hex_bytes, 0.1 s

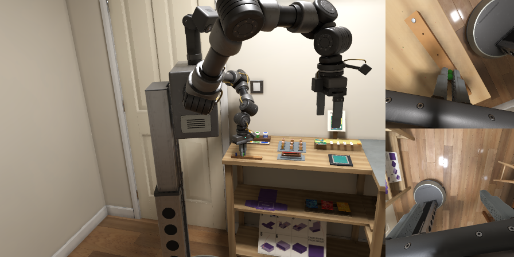R 365 277 834, 0 100 0, -5 0 -100, 110. L 238 731 1643, 0 100 0, -90 0 -44, 9. Base. Camera 1611, -3 32 95, 100 8 0

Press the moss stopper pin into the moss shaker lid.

8008008008008008000007FA7F67BA800800800FEF800800800
